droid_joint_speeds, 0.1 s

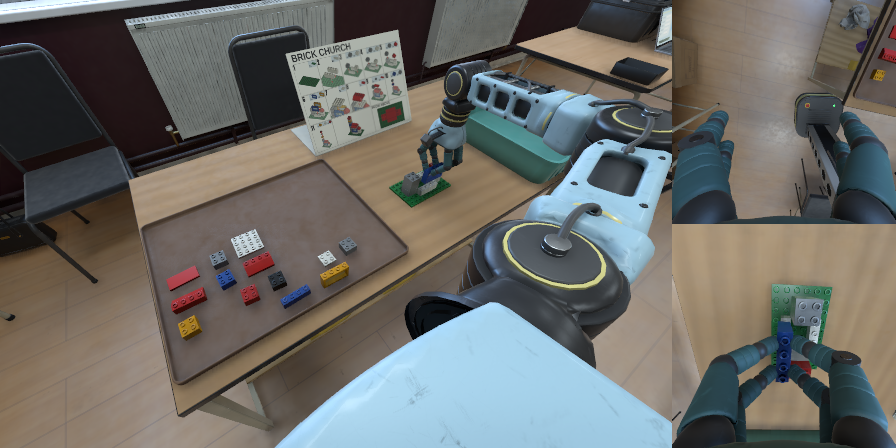R joints 80 97 -87 77 93 -82 -14, 343 -648 97, 3 -1 -100, 99 -13 3, 8, tips 18 -12 129, 19 13 130, -19 11 131, -19 -14 130. L joints 142 71 -116 107 -67 108 -54, 397 337 315, 0 0 -100, 0 -100 0, 112, tips 19 66 131, 19 -66 131, -19 -66 131, -19 66 131. Torso joints 660. Head -44 50. Camera 108 -55 556, 46 -45 -77, -70 -72 0

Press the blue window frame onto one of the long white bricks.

[-0.07, -0.02, -0.06, -0.02, 0.04, 0.11, 0.00, 1.00, 0.000, 0.000, 0.000, 0.000, 0.000, 0.000, 0.000, 0.000, 0.000, 0.000, 0.000, 0.000, 0.00, 0.00, 0.00, 0.00, 0.00, 0.00, 0.00, 0.00, 0.000, 0.000, 0.000, 0.000, 0.000, 0.000, 0.000, 0.000, 0.000, 0.000, 0.000, 0.000, 0.000, 0.00, 0.00]
